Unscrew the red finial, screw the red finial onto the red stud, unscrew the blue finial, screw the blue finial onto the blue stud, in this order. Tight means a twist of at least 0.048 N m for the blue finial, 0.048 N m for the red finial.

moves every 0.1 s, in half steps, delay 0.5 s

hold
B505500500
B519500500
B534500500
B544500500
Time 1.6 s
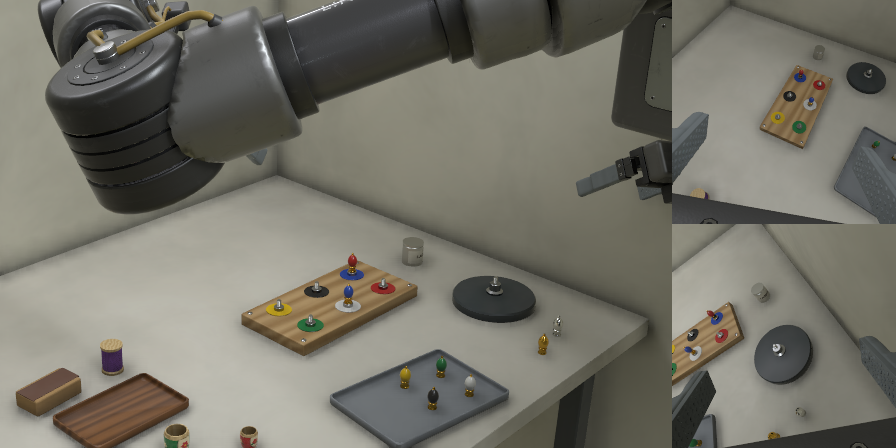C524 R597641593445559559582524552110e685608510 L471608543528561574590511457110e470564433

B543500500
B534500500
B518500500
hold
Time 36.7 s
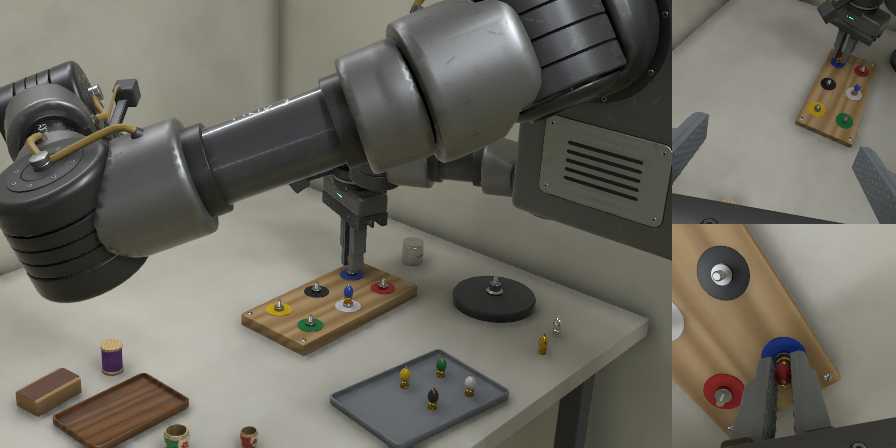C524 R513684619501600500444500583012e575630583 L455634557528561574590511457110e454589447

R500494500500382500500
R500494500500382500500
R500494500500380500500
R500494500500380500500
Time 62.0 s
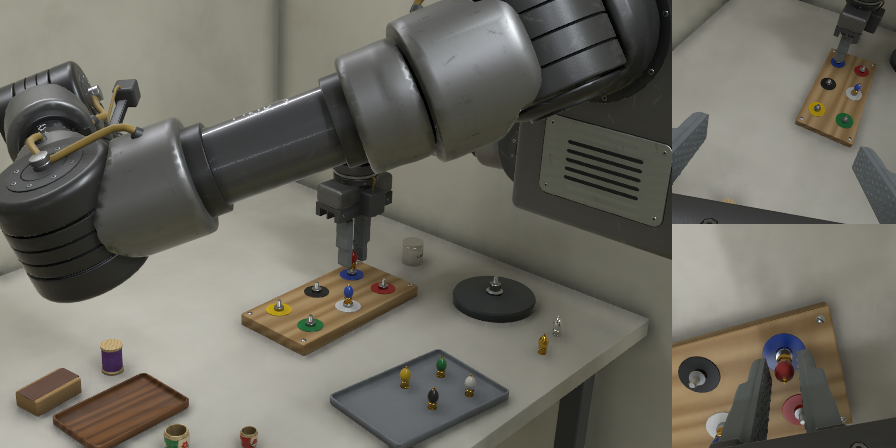C524 R513683619500600500577500564021e574626590 L455634557528561574590511457110e454589447

R501500499500618500500
R500498500500618500500
R500500500501618499500
R500502500501618499500
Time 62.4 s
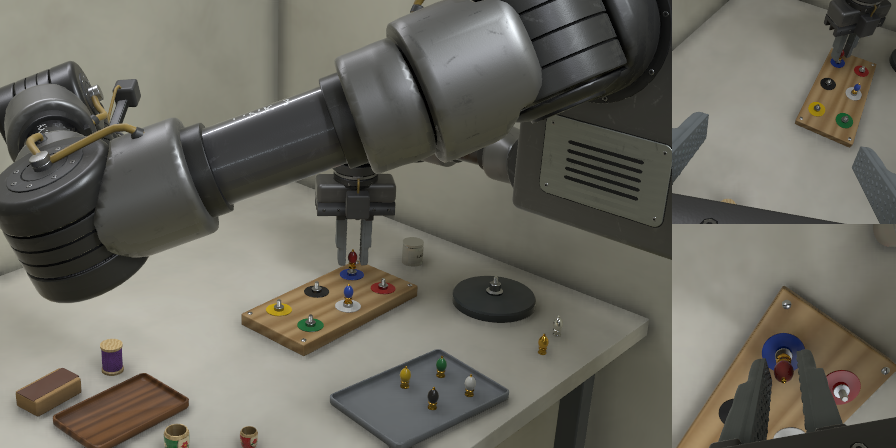C524 R513683619500600499600500498021e576629586 L455634557528561574590511457110e454589447

R500502500501618501500
R501500501501618501500
R501500501500620500500
R500500500500620500500
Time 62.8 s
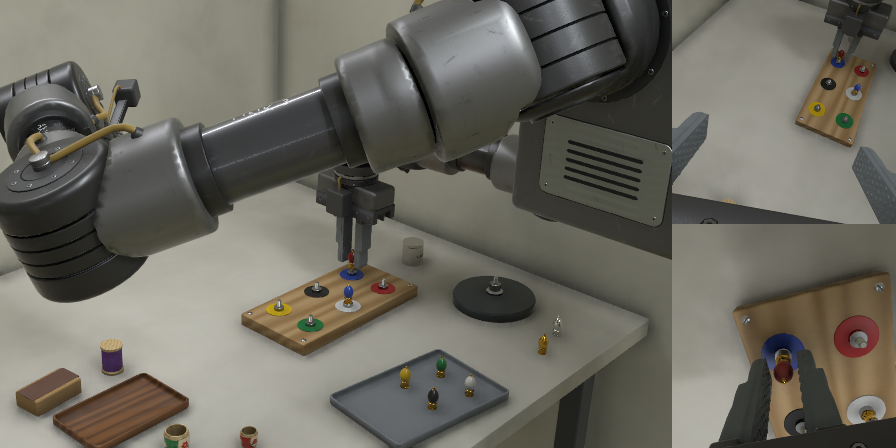C524 R513683619500600499566499425021e579632583 L455634557528561574590511457110e454589447

R500500500500620500500
R500500500500618500500
R500500500500618500500
R500500500500618500500
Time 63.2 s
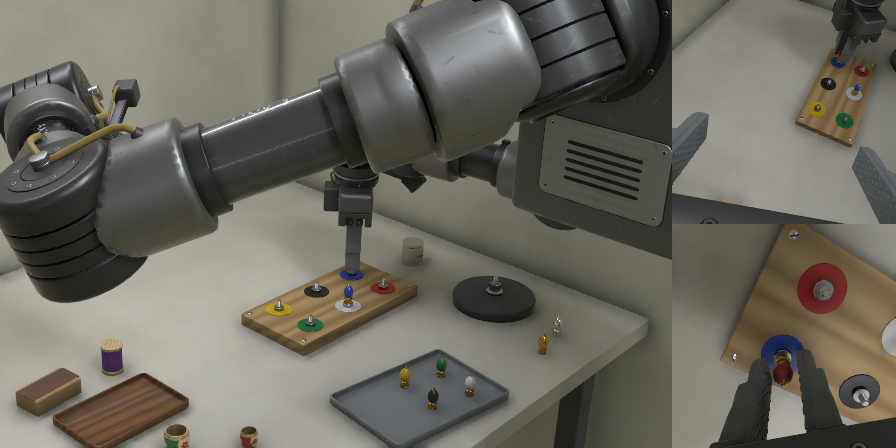C524 R513683619499600500478500402021e581634582 L455634557528561574590511457110e454589447

R500500500500618500500
R500502500500618500500
R500500500500618500500
R500500500500618500500
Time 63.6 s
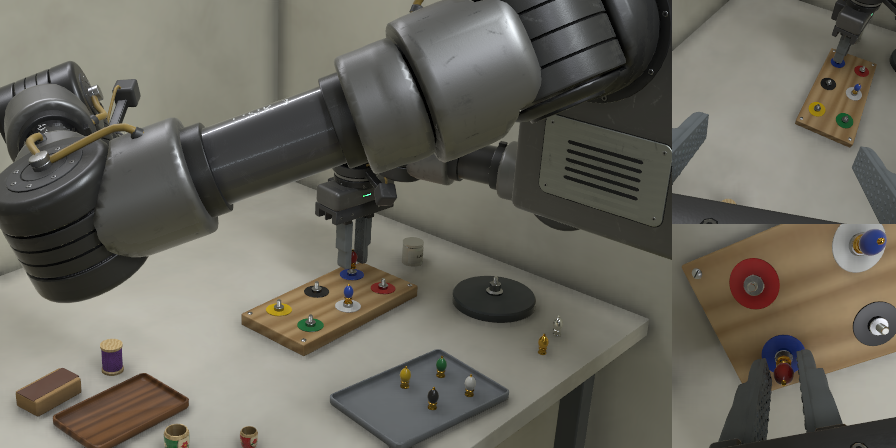C524 R513683619500600500418500443021e581634582 L455634557528561574590511457110e454589447

R500500500500618500500
R500500500500620500500
R500500500500618500500
R501500499499618499500
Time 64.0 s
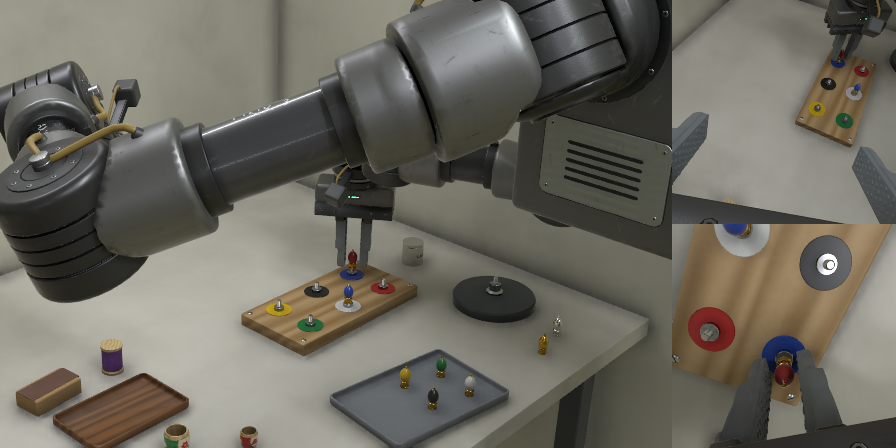C524 R513684619500600500403500523021e579632583 L455634557528561574590511457110e454589447

R501500499499618499500e472480498
R500500500501612499500e486490499
R500500500501572499500
R500500500500528500500
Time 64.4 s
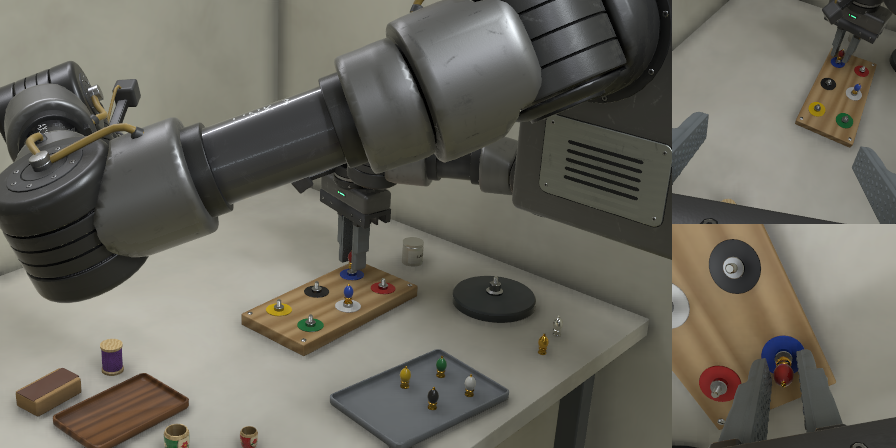C524 R513684619500600500461500592021e573628583 L455634557528561574590511457110e454589447

hold
R501500499500500500479
hold
hold
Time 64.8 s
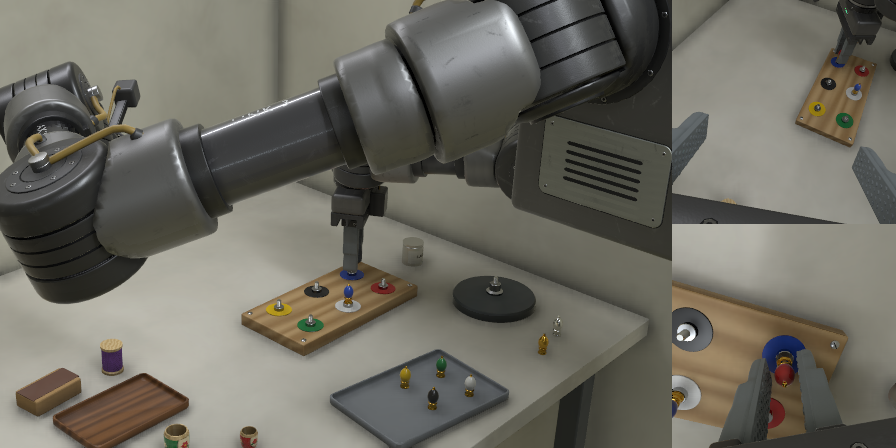C524 R513684619500600500531500595021e569626582 L455634557528561574590511457110e454589447

hold
hold
hold
R500500500500492500500
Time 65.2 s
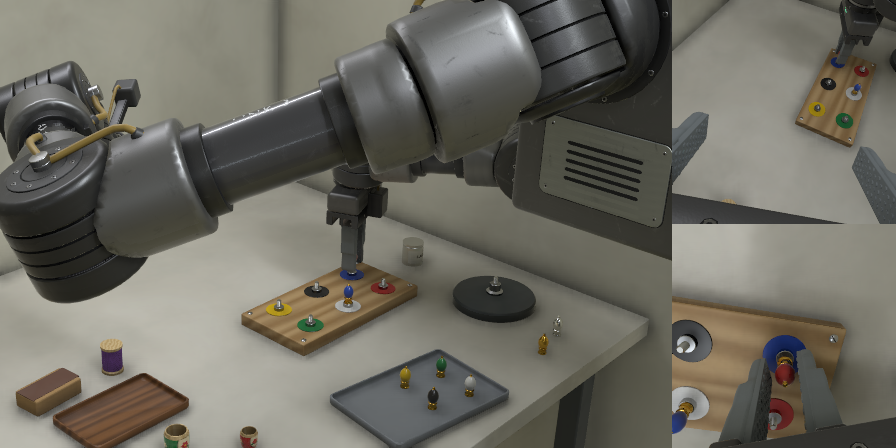C524 R513684619500600500534500594018e569626582 L455634557528561574590511457110e454589447

R500500500500452500500
R500498500500410500500
R500498500500386500500
R500498500500382500500
R500496500500380500500
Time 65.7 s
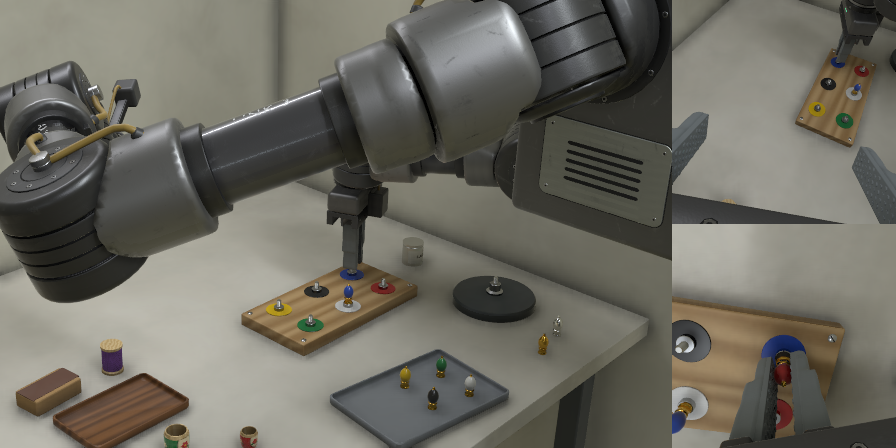C524 R513684619500600500534500594012e569626582 L455634557528561574590511457110e454589447

R500496500500380500500
R499496499500380500500
R499496499500382500500
R499496499500382500500
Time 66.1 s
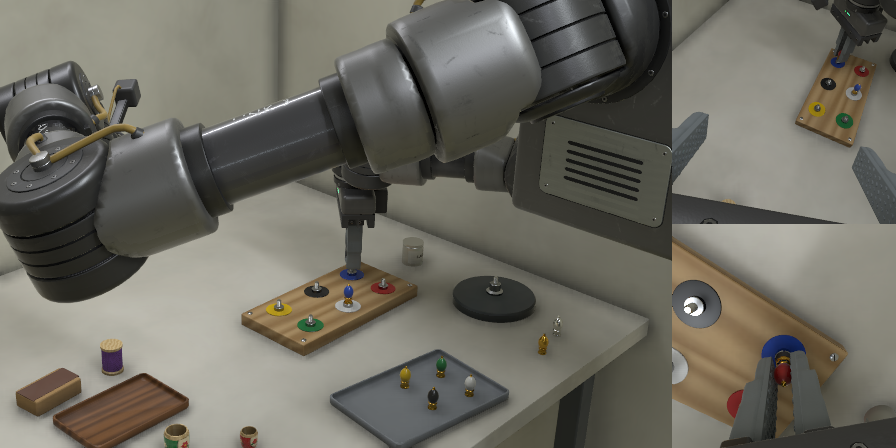C524 R513684619500600500473500596012e575630583 L455634558528561574590511457110e454589447

R499496499500382500500
R500496497500382500500
R501496499500380500500
R501496499500380500500
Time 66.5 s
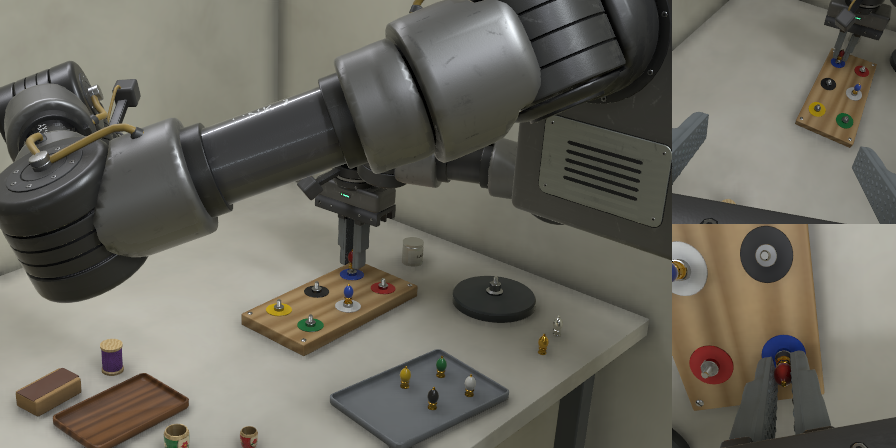C524 R513684619500600500415500553012e578632583 L455634558528561574590511457110e454589447

R501496499500382500500
R501496499500382500500
R501496499500382500500
R501494499500382500500
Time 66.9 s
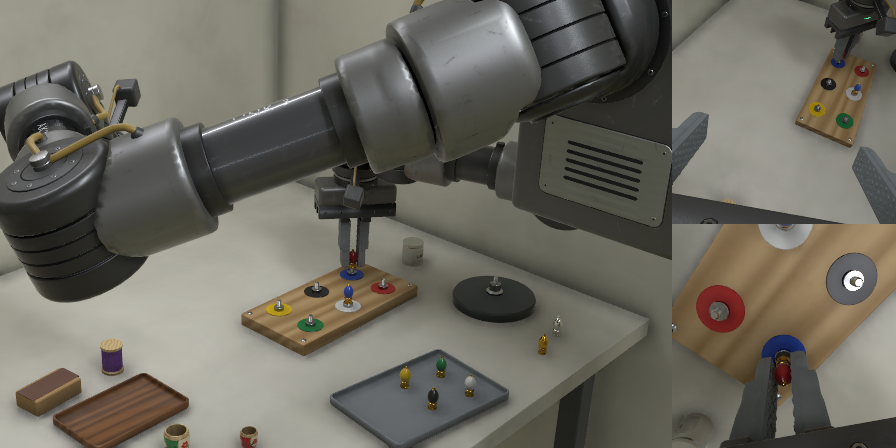C524 R513684619500600500407500463012e581634582 L455634558528561574590511457110e454589447

R501494499500382500500
R501494499500382500500
R501494499500380500500
R500494500500382500500
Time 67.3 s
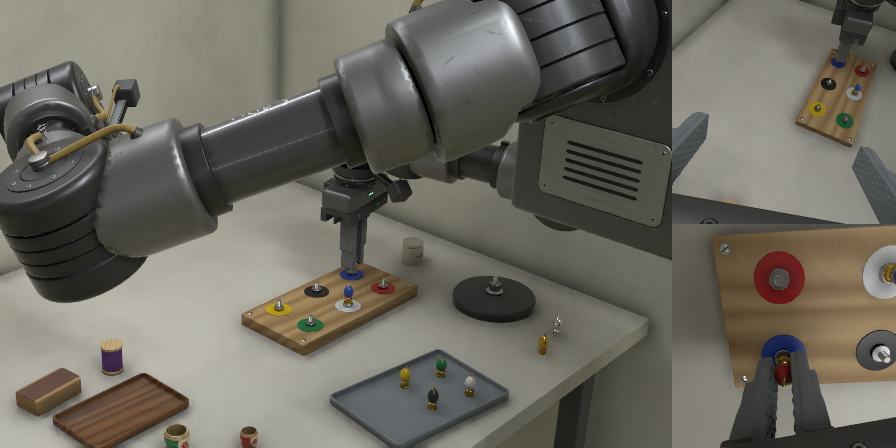C524 R513684619500600500466500406012e581634582 L455634558528561574590511457110e454589447

R500494500501382501500
R500494500501380501500
R500494500501382501500e482478524
R500494500500382500500
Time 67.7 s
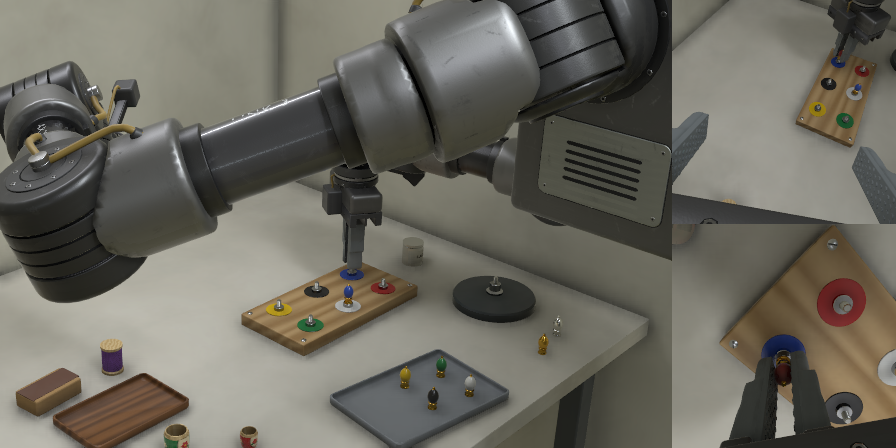C524 R513684619500600499547499412012e579632583 L455634558528561574590511457110e454589447

R500494500500380500500
R500494500500382500500e490484519
R500494500501390501500e498496504
R500494500501428501500
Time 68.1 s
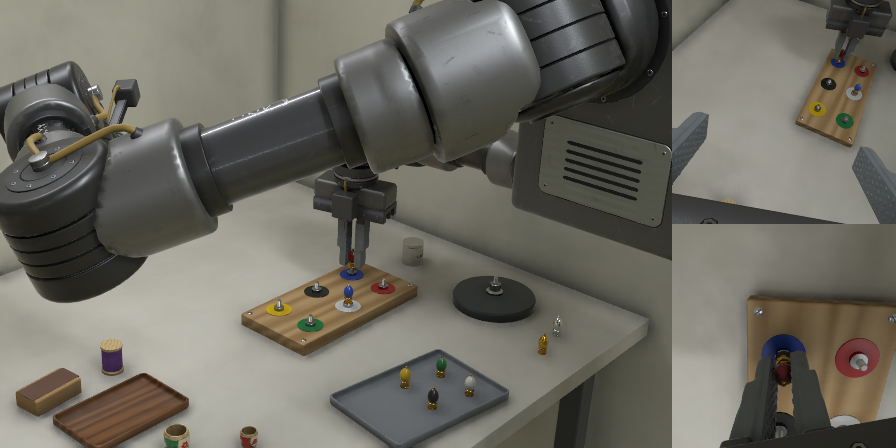C524 R513684619500600499597500476012e576629586 L455634558528561574590511457110e454589447

hold
R500494500500494500500
hold
hold
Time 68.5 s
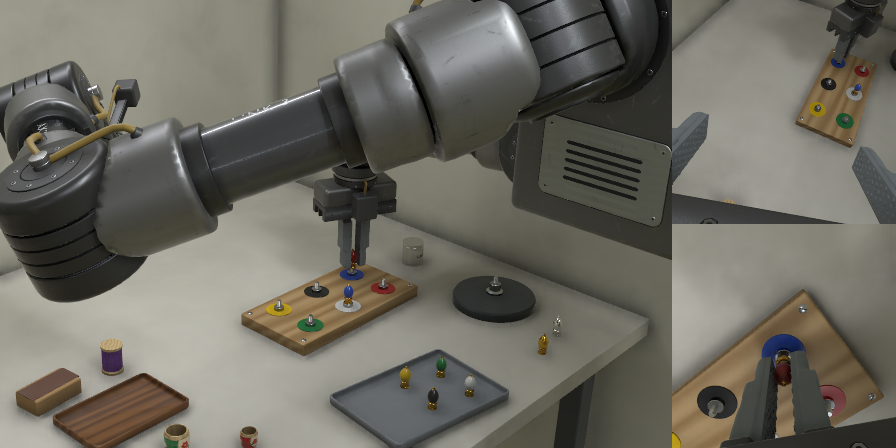C524 R513684619501600499588500547012e574625591 L455634558528561574590511457110e454589447

R500496500500502500510
R500496500500502500509
hold
hold
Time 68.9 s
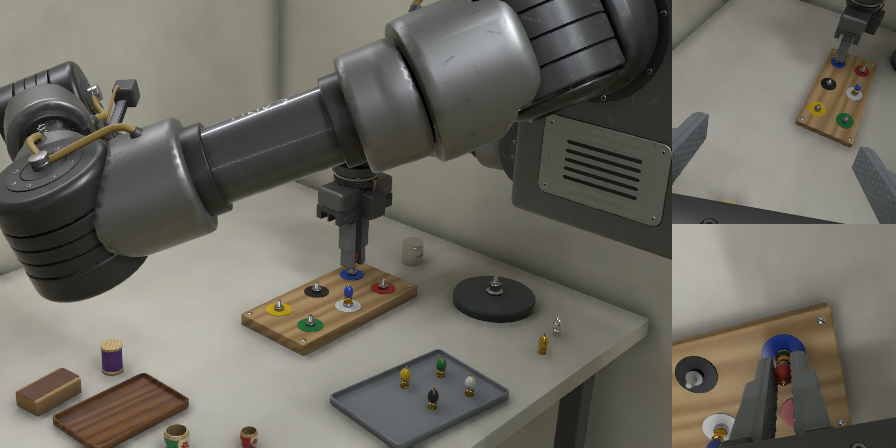C524 R513683619500600500568500573012e574625591 L455634558528561574590511457110e454589447

R501500499500522500500
R500502500500564500500
R501502499500598500500
R501502499500610500500
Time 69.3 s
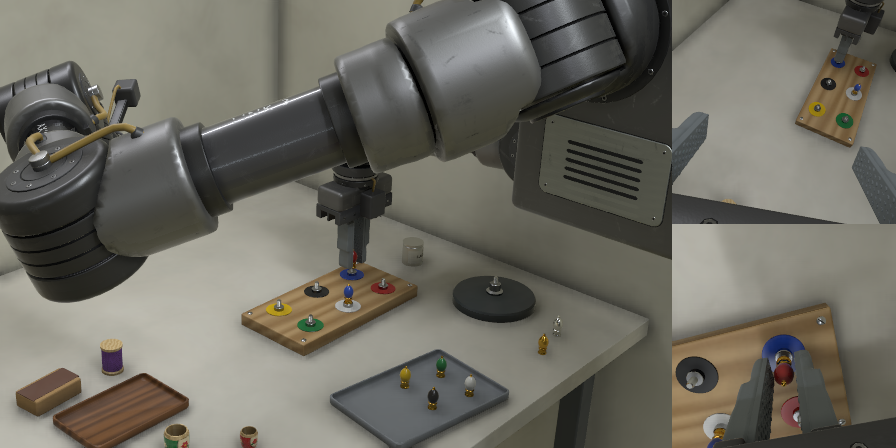C524 R513683619500600500569500572022e574625591 L455633557528561574590511457110e454589447

R501500499500610500500
R500500500500612500500
R500500500500610500500
R500500500501610499500
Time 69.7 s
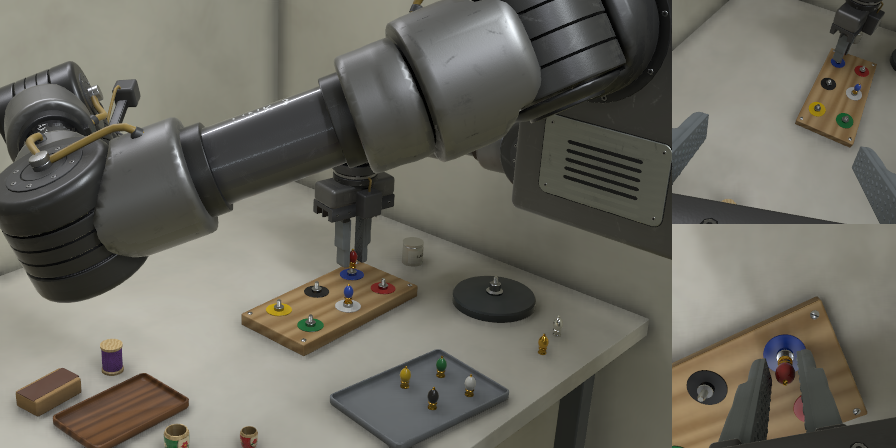C524 R513683619500600500586500550021e574626590 L455634557528561574590511457110e454589447

R500500500501610499500
R501500499500610500500
R501500499500612500500
R500500500500610500500
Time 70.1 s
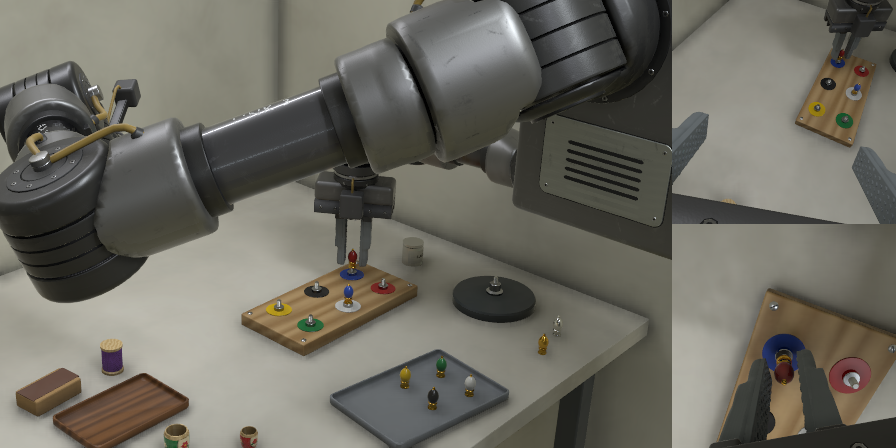C524 R513683619500600499594500466021e578631584 L455634557528561574590511457110e454589447

R501502501500610500500
R501502501500610500500
R500500500500612500500
R500498500501610499500
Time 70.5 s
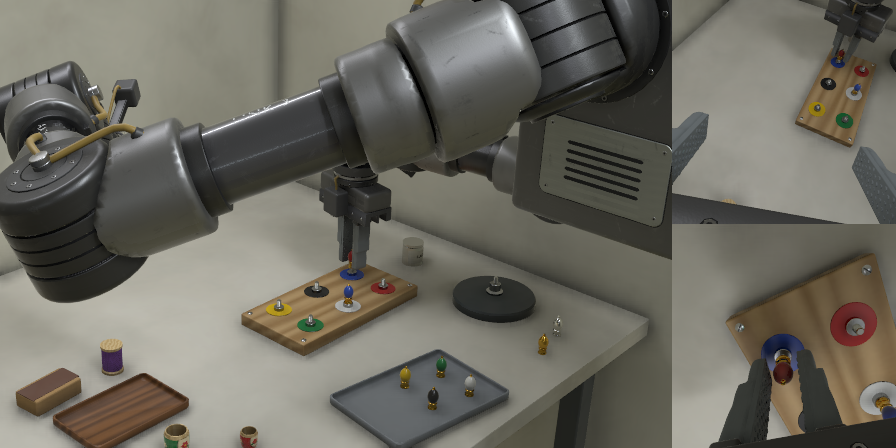C524 R513683619500600499551500414021e579632582 L455634557528561574590511457110e454589447

R500500500501610499500
R500500500500610500500
R500500500500610500500
R500500500500610500500
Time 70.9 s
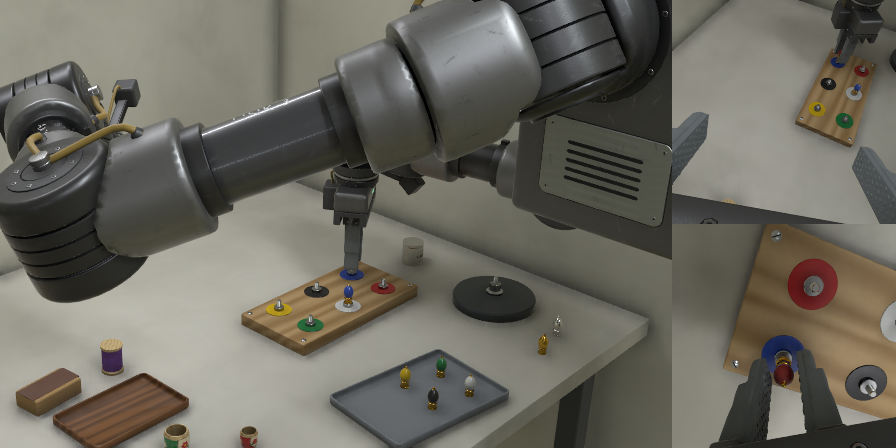C524 R513683619500600499476499403021e581634582 L455634557528561574590511457110e454589447

R500500500500610500500
R500500500500610500500
R500500500500612500500
R500500500501612499500
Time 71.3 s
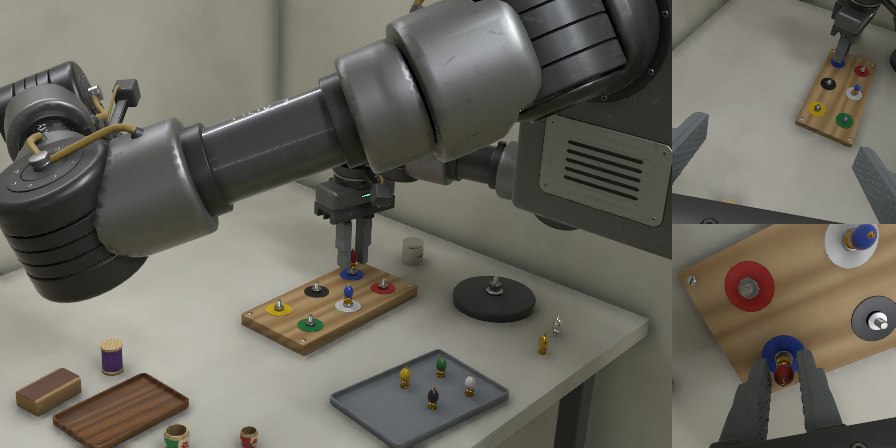C524 R513683619500600500410500457021e580633582 L455634557528561574590511457110e454589447

R500500500501586499500
R500500500500546500500
hold
hold
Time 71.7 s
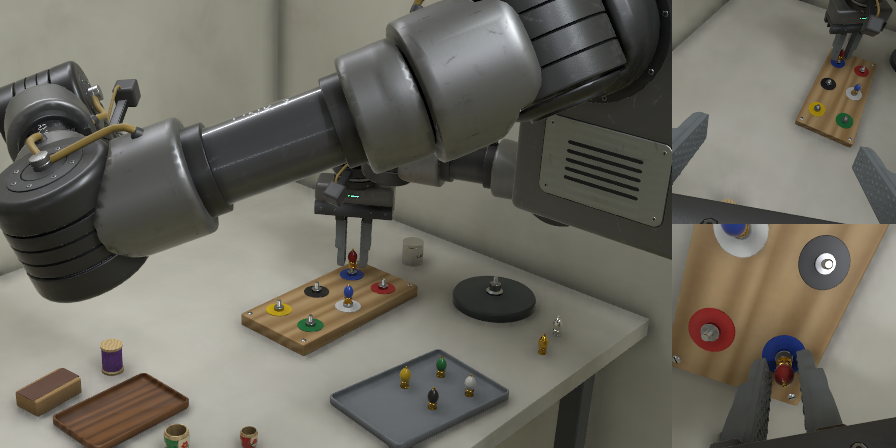C524 R513683619500600500406500533021e578632583 L455634557528561574590511457110e454589447

R501500501500498500479
hold
hold
hold
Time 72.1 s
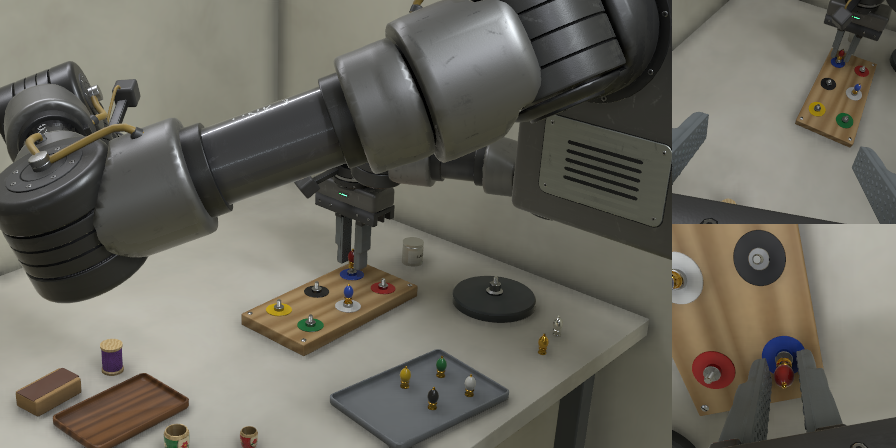C524 R513684619500600500426500567021e576630583 L455634557528561574590511457110e454589447

R500498500500478500500
R500498500500436500500
R500496500500402500500
R500496500501390501500
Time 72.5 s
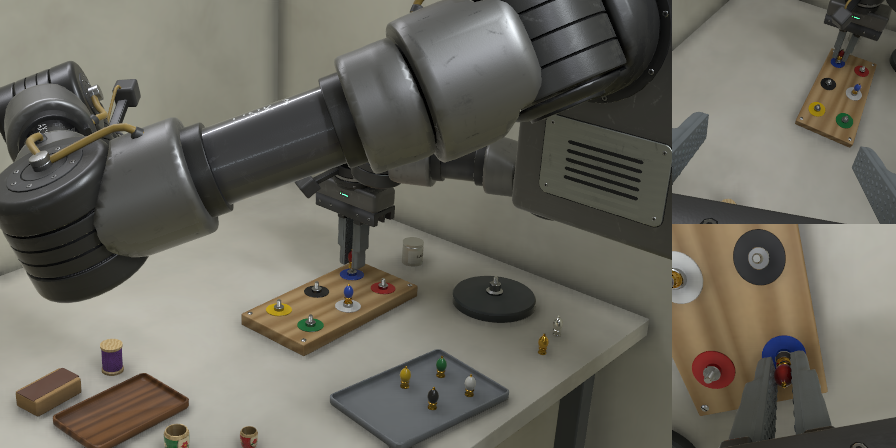C524 R513684619500600500425500567012e576630583 L455634557528561574590511457110e454589447

R500496500501388501500
R500494500501388499500
R500494500501388499500
R500492500500388500500
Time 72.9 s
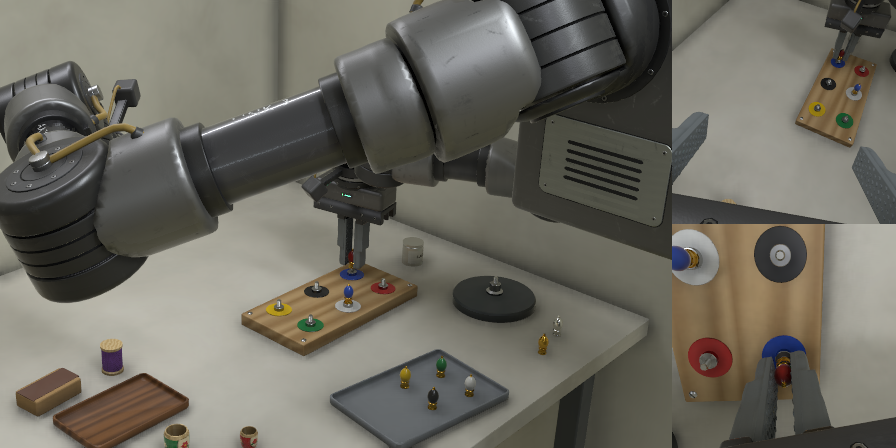C524 R513684619500600500410500543012e577631583 L455634557528561574590511457110e454589447

R500492500500390500500
R500492500500390500500
R500492500500390500500
R500492500500388500500
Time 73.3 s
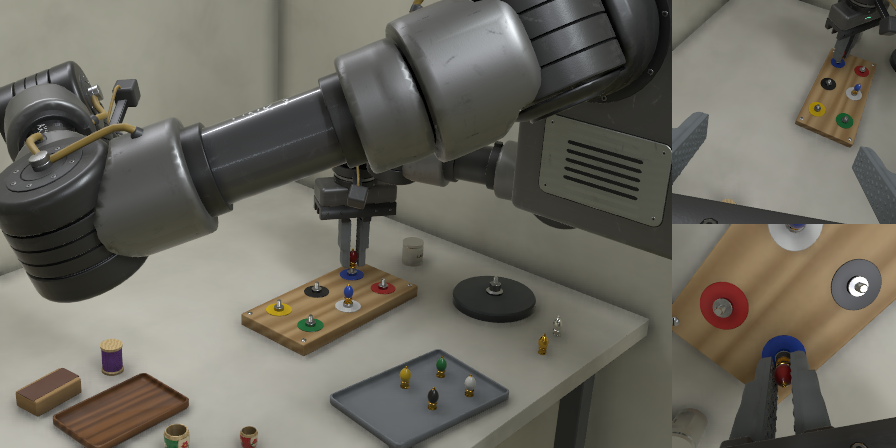C524 R513684619500600500409500458012e581633582 L455634558528561574590511457110e454589447

R500492500500390500500
R500492500501390501500
R500492500501388501500
R500492500500388500500
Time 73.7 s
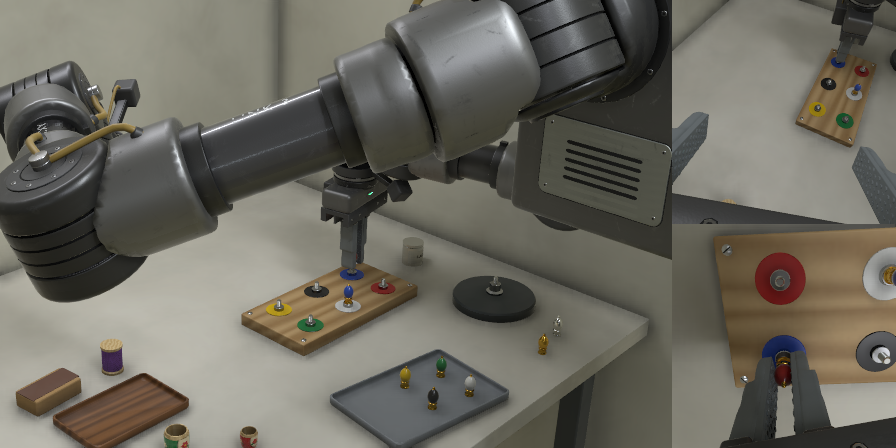C524 R513683619500600500465500406012e581634582 L455634558528561574590511457110e454589447

R500492500500390500500
R500492500500390500500
R500492500500390500500
R500492500500390500500
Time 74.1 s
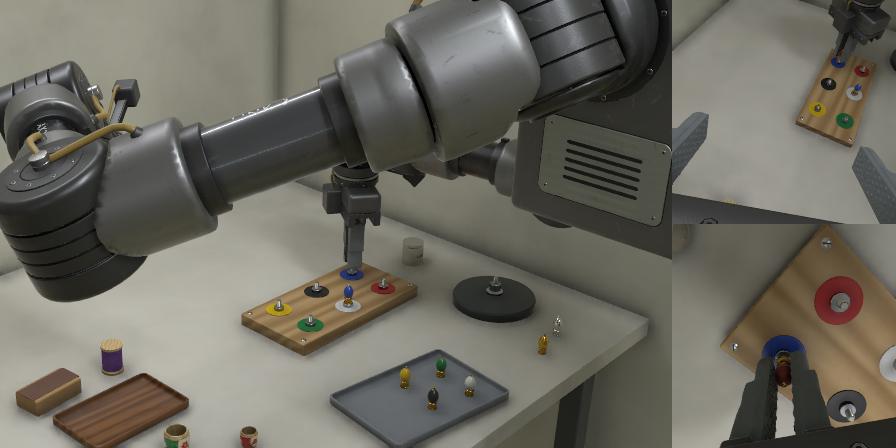C524 R513683619500600500542500409012e580633582 L455634558528561574590511457110e454589447

R500492500501390501500e490490509
R500492500501390501500
R500494497500390500500
R501502499499388499500
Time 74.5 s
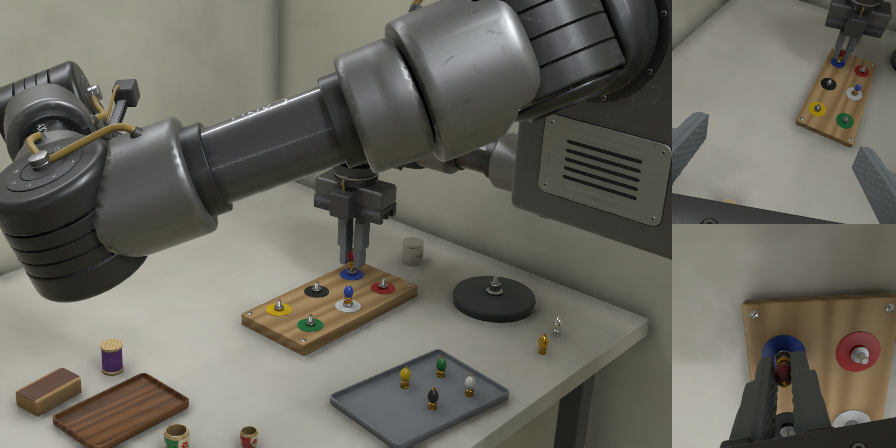C524 R513683619500600499590499456012e578632583 L455634558528561574590511457110e454589447

R501502501499412499500
R501502501500454500500
R501500499
hold
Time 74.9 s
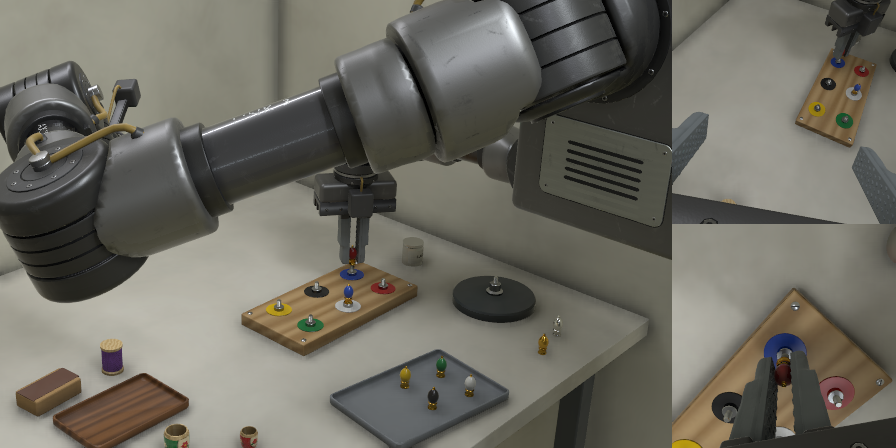C524 R513682619500600500595500531012e576629586 L455633557528561574590511457110e454589447

hold
L500498500
R500490500e499490499 L499490501e500490500
R500474500e499474499 L500472500e500474500
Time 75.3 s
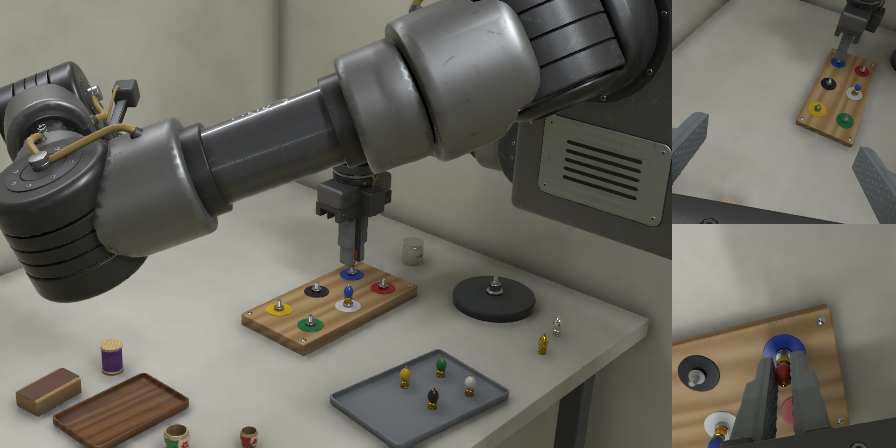C524 R513683619500600500568500574012e574626590 L455634558528561574590511457110e454589447

R501458499e499460499 L500458500e500460500
R503456500e501456499 L501456499e500456500
R503466500e503464500 L501468499e500464500
R500484500e501480501 L501484501
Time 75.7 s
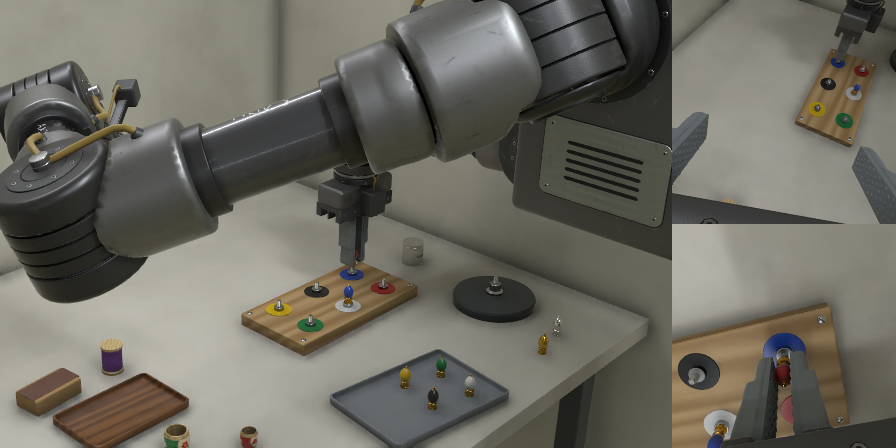C524 R513682619500600500568500573011e574625590 L455633557528561574590511457110e454588447

R500496500e500494500
Re499500499
hold
hold
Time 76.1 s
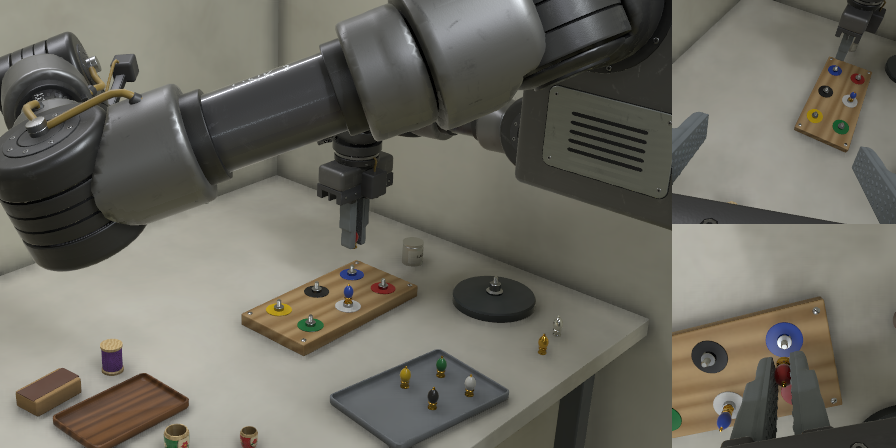C524 R513674619500600500568500573011e574619590 L455626557528561574590511457110e454582447

R512500489e504514475 L501498499
R524502479e512530450
R539508466e521542428
R546512459e529540427
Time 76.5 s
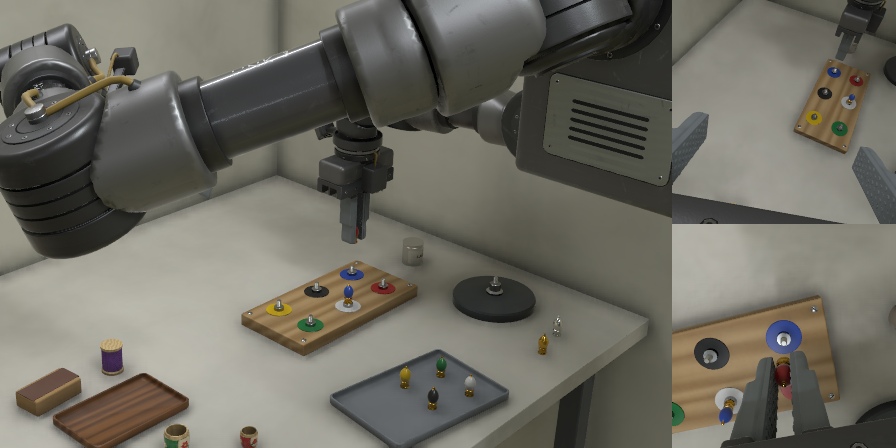C524 R513673619500600500568500573011e574617590 L455625558528561574590511457110e454580447

R543522462e535536443
R533528471e536528468
R519530486e530518492
R507524493e521510506
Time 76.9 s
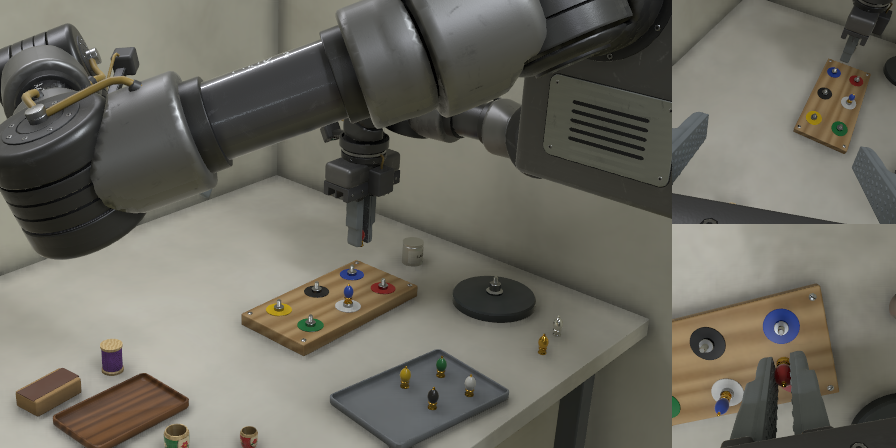C524 R517674616500600500568500573011e576622581 L455625558528561574590511457110e454580447

R501514499
hold
hold
hold
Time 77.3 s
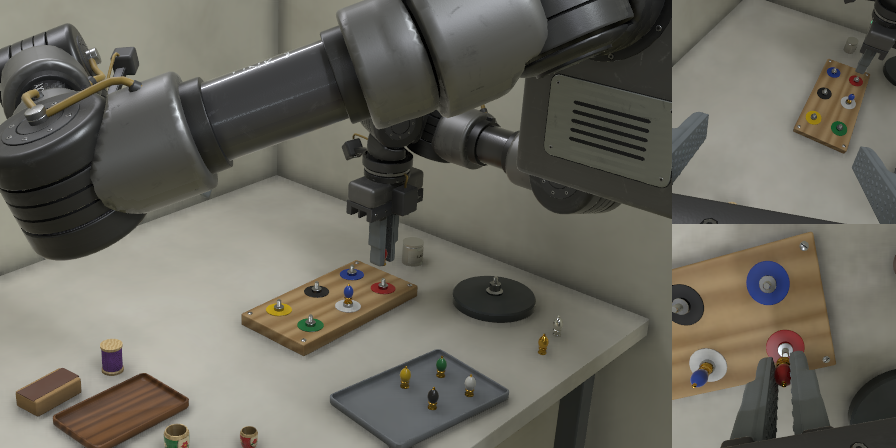C524 R524678609500600500568500573011e581627574 L455624557528561574590511457110e454580447

hold
R500504500
R499510501
R499510501
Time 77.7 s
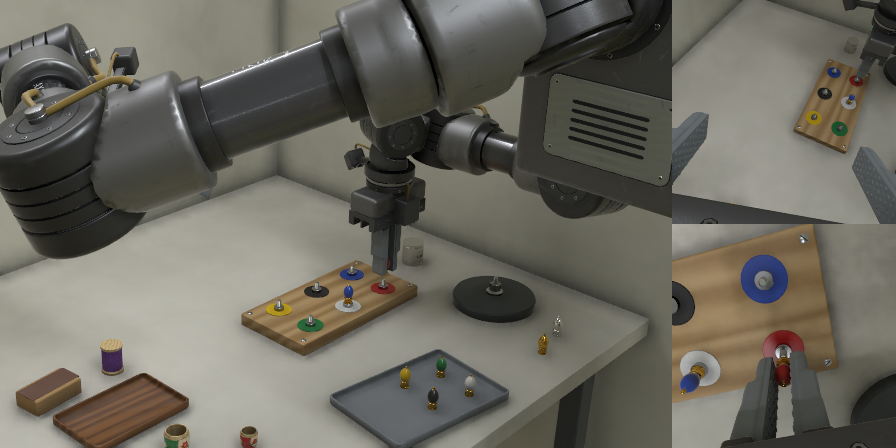C524 R524681609500600500568500573011e584628575 L455625557528561574590511457110e454580447

R500508500
R500506500499500501500
R500506500
R500504500
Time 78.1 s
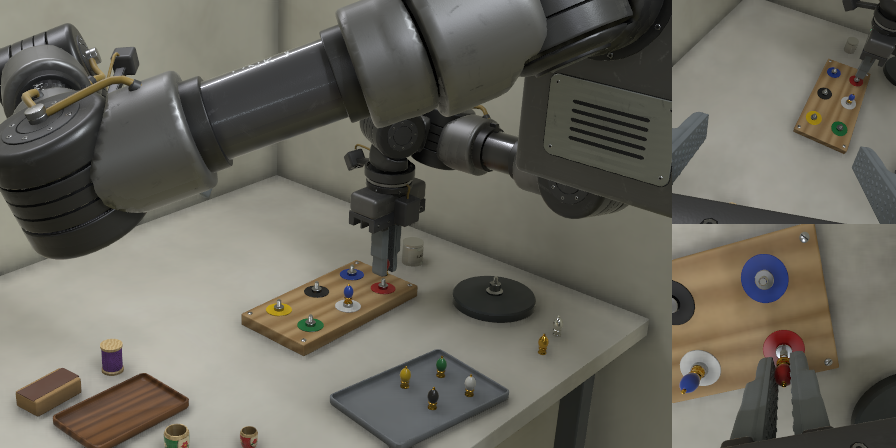C524 R524681609500600500568500573011e584628575 L455625557528561574590511457110e454580447

R500502500
R500504500
hold
hold
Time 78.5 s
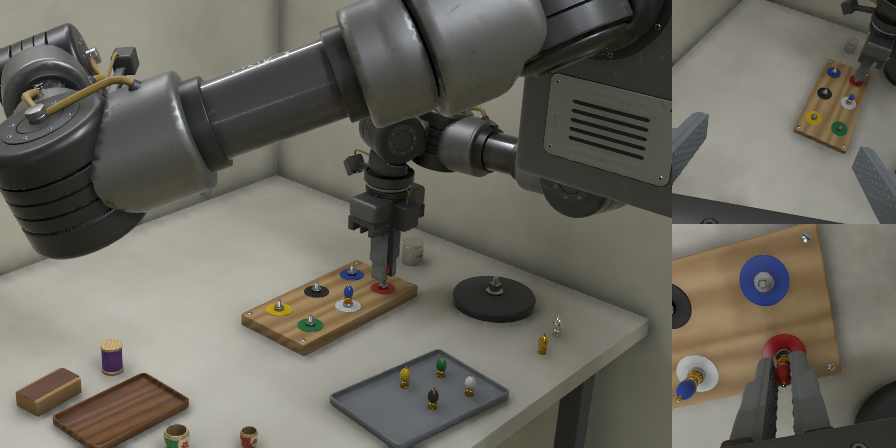C524 R524683609500600500568500573012e585628577 L455625557528561574590511457110e454580447

R500504500500548500500
R500504500500594500500
R500504500500618500500
R500504500500620500500
R500504500500622500500
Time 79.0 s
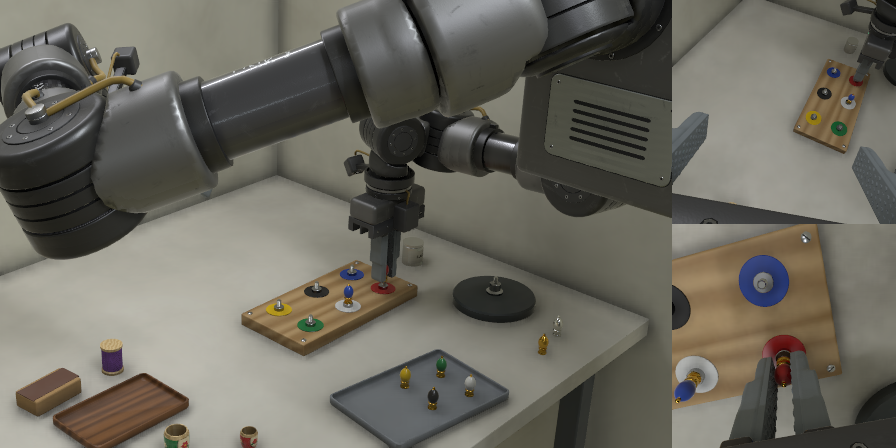C524 R524683609500600500568500573012e585628577 L455624557528561574590511457110e454580447

R500504500499620501500
R500504500499620501500
R500504500500620500500
R500504500500620500500
